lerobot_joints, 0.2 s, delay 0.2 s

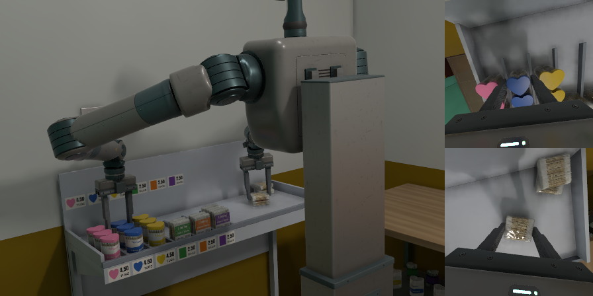R joints 85 38 -125 95 -107 56 87, 600 -289 40, 7 -9 -99, -37 -93 6, 75. L joints 63 51 -86 96 -110 76 46, 583 336 66, 0 1 -100, -4 -100 -1, 66. Torso joints 921. Base. Camera -991 999 630, 80 -56 -19, -58 -81 -5
{"right_j1.pos": 84.8, "right_j2.pos": 38.1, "right_j3.pos": -124.5, "right_j4.pos": 95.0, "right_j5.pos": -106.6, "right_j6.pos": 55.8, "right_j7.pos": 87.4, "right_grip.pos": 58, "left_j1.pos": 63.0, "left_j2.pos": 50.6, "left_j3.pos": -85.9, "left_j4.pos": 96.2, "left_j5.pos": -109.9, "left_j6.pos": 75.5, "left_j7.pos": 45.6, "left_grip.pos": 52, "t1.pos": 921.1, "forward.pos": 0.0, "left.pos": 0.0, "turn_left.pos": 0.0}

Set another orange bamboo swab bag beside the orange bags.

{"right_j1.pos": 87.3, "right_j2.pos": 38.9, "right_j3.pos": -125.0, "right_j4.pos": 97.2, "right_j5.pos": -105.3, "right_j6.pos": 56.4, "right_j7.pos": 88.0, "right_grip.pos": 56, "left_j1.pos": 65.5, "left_j2.pos": 52.2, "left_j3.pos": -84.7, "left_j4.pos": 99.7, "left_j5.pos": -108.0, "left_j6.pos": 78.2, "left_j7.pos": 46.1, "left_grip.pos": 52, "t1.pos": 921.2, "forward.pos": 0.0, "left.pos": -0.1, "turn_left.pos": 0.0}
